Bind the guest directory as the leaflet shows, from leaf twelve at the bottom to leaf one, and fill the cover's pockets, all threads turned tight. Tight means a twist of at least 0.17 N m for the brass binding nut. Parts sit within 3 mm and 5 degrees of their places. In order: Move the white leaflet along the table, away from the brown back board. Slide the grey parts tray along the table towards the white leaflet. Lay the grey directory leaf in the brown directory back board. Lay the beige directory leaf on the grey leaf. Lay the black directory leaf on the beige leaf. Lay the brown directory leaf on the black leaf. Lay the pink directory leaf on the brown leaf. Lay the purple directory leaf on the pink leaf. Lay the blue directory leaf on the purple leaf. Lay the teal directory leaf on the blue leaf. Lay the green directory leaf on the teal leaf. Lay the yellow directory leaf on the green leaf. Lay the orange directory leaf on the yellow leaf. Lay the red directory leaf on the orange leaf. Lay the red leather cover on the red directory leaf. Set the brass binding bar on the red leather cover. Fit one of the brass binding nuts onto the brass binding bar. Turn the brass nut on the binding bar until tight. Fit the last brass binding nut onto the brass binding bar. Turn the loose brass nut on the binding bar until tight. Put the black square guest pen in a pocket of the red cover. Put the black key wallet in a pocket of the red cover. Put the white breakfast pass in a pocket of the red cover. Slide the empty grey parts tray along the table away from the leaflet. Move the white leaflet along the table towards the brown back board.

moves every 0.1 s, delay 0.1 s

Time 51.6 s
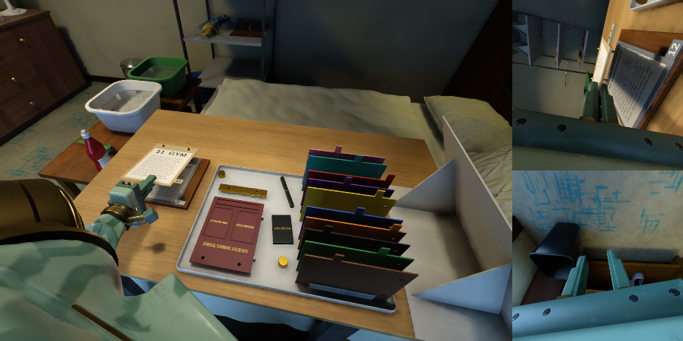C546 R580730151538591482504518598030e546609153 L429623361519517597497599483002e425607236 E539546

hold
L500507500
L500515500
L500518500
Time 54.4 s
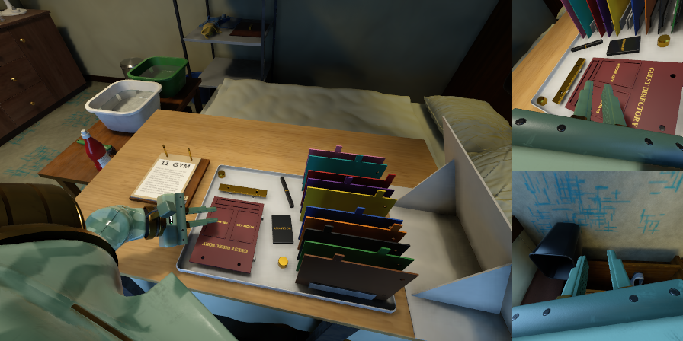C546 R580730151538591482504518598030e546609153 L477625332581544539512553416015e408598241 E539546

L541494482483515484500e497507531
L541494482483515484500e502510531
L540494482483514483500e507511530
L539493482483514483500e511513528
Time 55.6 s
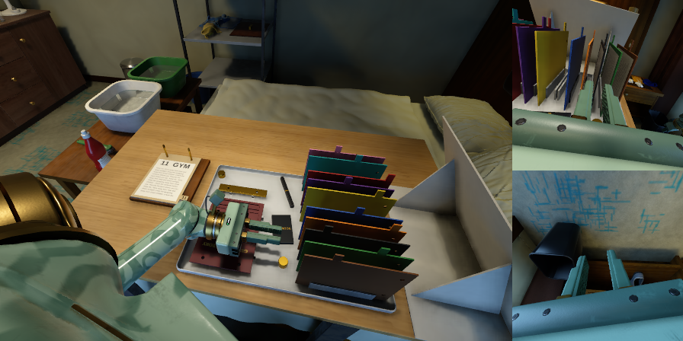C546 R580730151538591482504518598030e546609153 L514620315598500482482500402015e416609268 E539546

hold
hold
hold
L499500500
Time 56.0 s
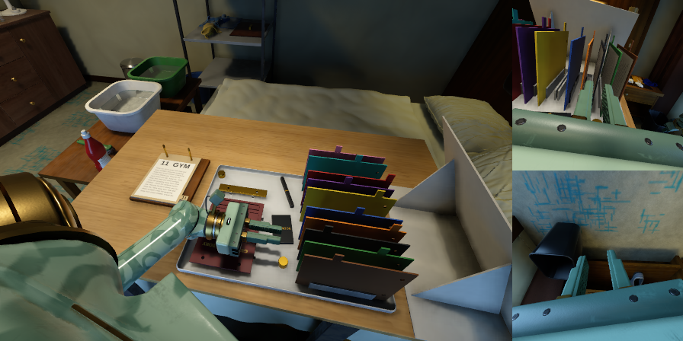C546 R580730151538591482504518598030e546609153 L514620315598500482482500402015e416609268 E539546

L499501500
hold
hold
hold
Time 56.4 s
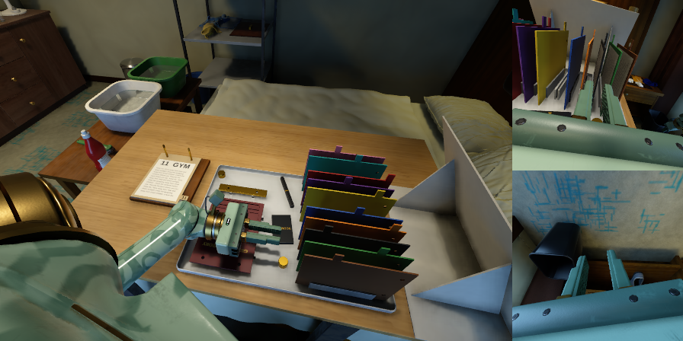C546 R580730151538591482504518598030e546609153 L514620315598500482482500402015e416609268 E539546

L518504496
L535508493e526512499
L538506493
L531502494
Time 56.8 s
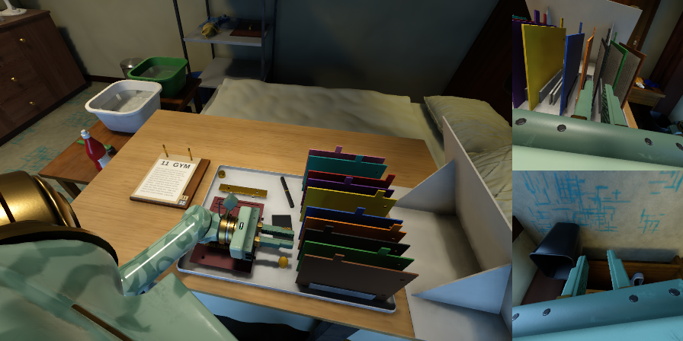C546 R580730151538591482504518598030e546609153 L523622314598500482482500402015e422612268 E539546

L522501495
L515500497500500500485
L509499499
hold
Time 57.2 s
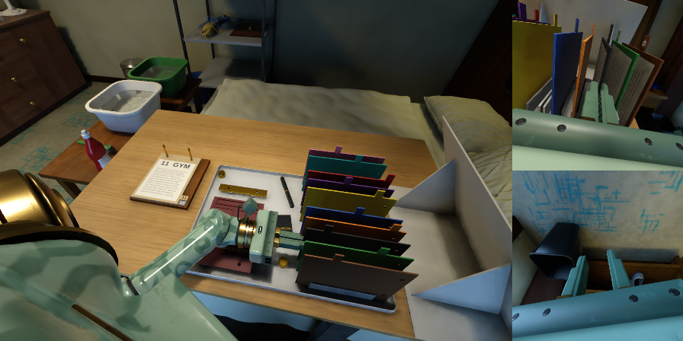C546 R580730151538591482504518598030e546609154 L532623312598500482482500402002e429615269 E539546

hold
L499498500
L497490500
L495480501
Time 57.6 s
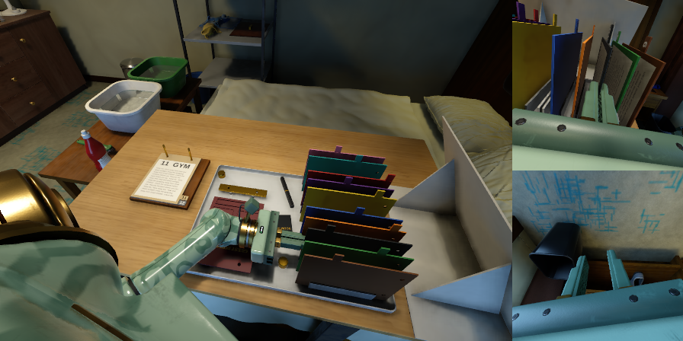C546 R580730151538591482504518598030e546609154 L532622312598501482482500402002e429615269 E539546

L494476501e491497502
L494477501e493498501
L497485500e495499501
L499494500
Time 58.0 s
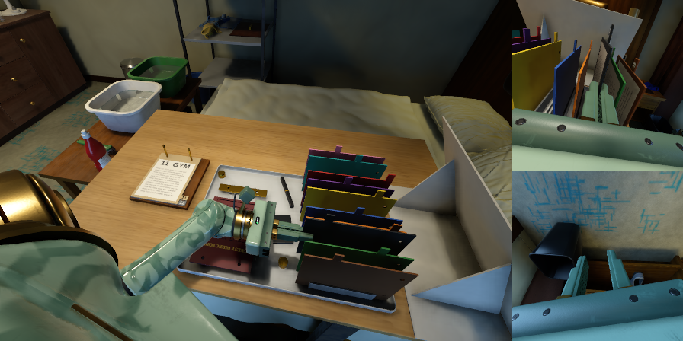C546 R580730151538591482504518598030e546609153 L530613312598501482482500402002e425613270 E539546

hold
hold
L484497503
L467496506
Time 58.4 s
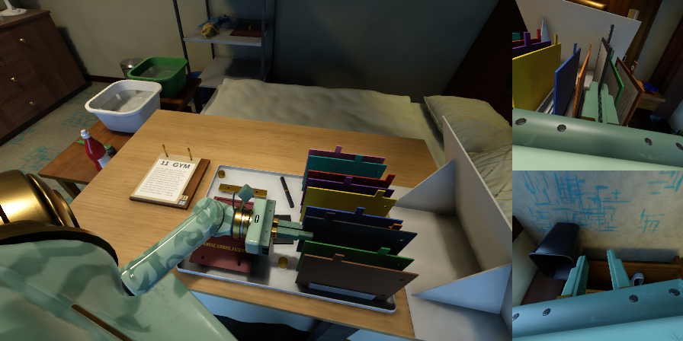C546 R579730151538591482504518598030e546609153 L529612312598500482482500402002e425613270 E539546

L451495509e467484494
L441494511e464480492
L437493511e463476493
L437492512e465475494
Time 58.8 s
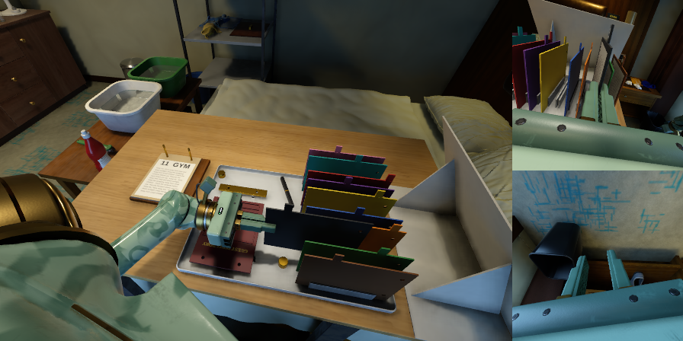C546 R580730151538591482504518598030e546609153 L508610316598501483483500402002e412607269 E539546

L437492513501499500500e468474494
L439491514503498502500e471474493
L450489516508494506500e477477488
L462488518514489511500e484482482
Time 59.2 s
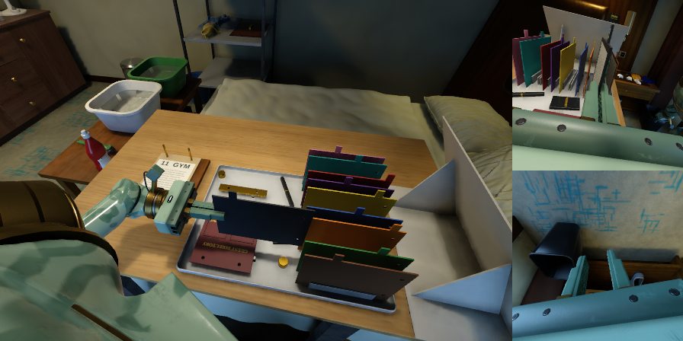C546 R580730151538591482504518598030e546609153 L479606323599506487487505401002e396593264 E539546

L472487519518485513500
L477487519519484514500
L479488520519484515500
L479491520519484515500
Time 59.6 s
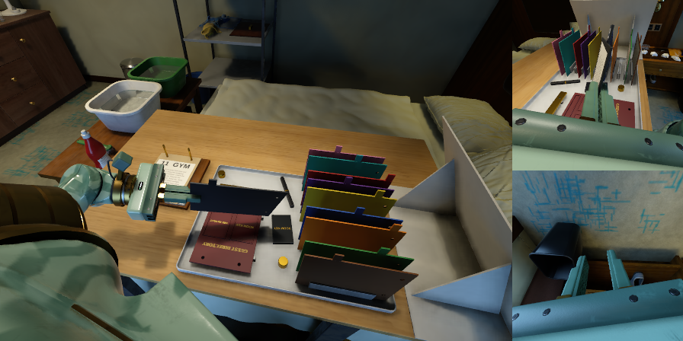C546 R580730151538591482504517598030e546609153 L470601330596525510503527404002e393589257 E539546

L479495519519484515500e509504478
L479498519519484515500e514509478
L478501519519484514500e518512478
L478503519519485514500e523515479
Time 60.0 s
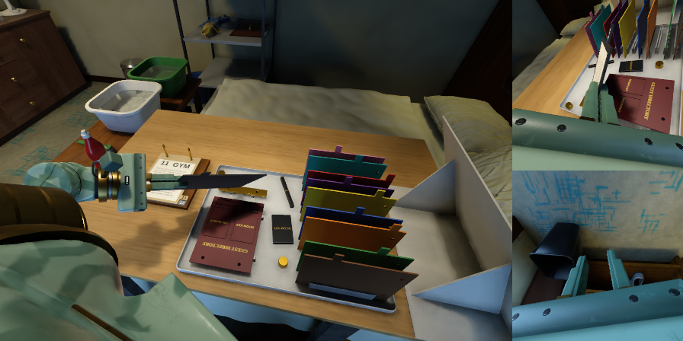C546 R580730151538591482504517598030e546609153 L460599338583538541515555418002e395590248 E539546

L478506519519485515500
L477508519519484515500
L477511518519484515500
L477512518519484515500
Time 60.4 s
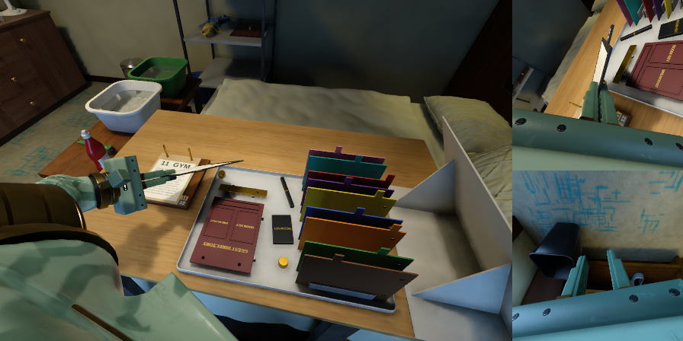C546 R580730151538591482504518598030e546609154 L450602347562539569517579440002e407597240 E539546

L476514518519484516500
L474515519519484515500
L473519519518485514500e536514496
L474522519516487513500e514505499
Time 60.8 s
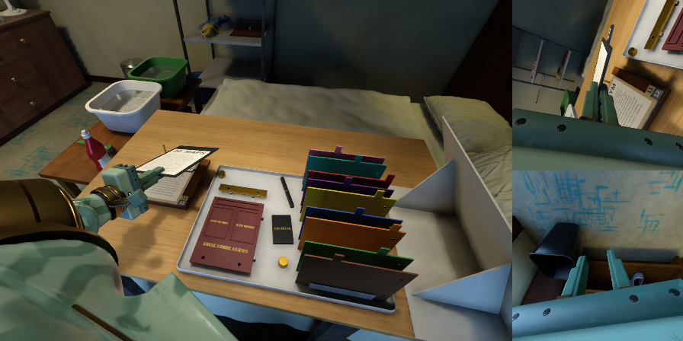C546 R580730151538591482504517598030e546609154 L439608354535527589508594468002e426606235 E539546

L477524516512490510500e495499501
L481522513507493506500e489497504
L487517508504496503500e490499505
L493511505503498502500
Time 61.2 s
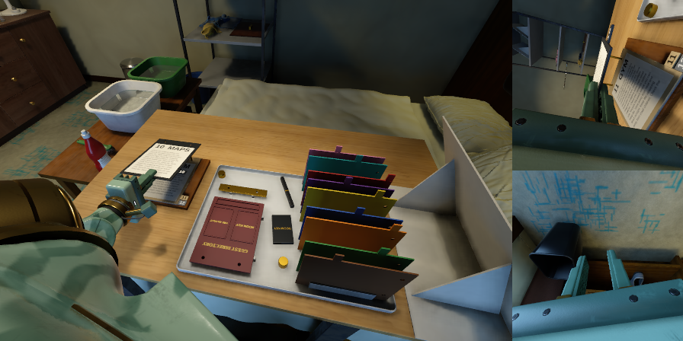C546 R580730151538591482504518598030e546609154 L430617361520517597499599483002e427607235 E539546

L497506502
hold
hold
hold
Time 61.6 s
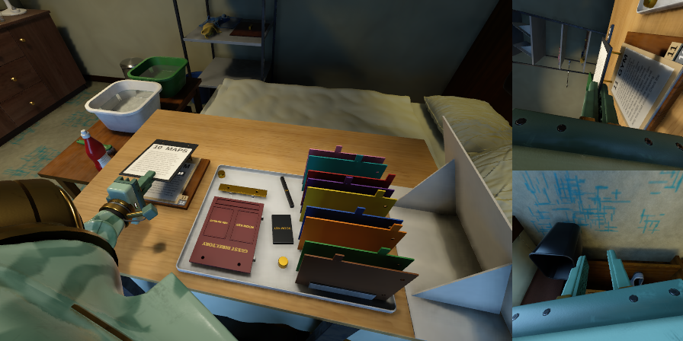C546 R580730151538591482504518598030e546609153 L429619362519515597497599485002e425606236 E539546

L499500500
hold
L499500499
L500502499
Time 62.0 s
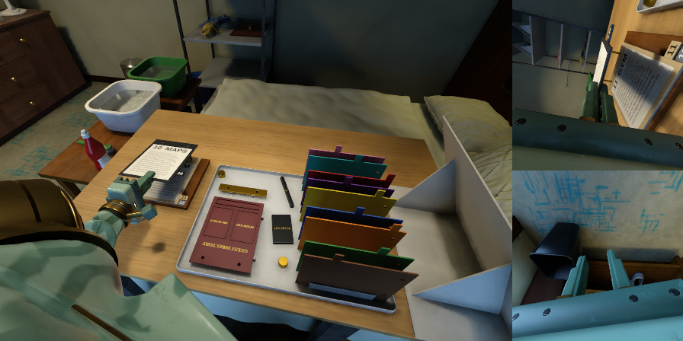C546 R580730151538591482504518598030e546609153 L429619361519515597497599485002e425606236 E539546

L500507500
L500512500
L500510500499500500500
hold
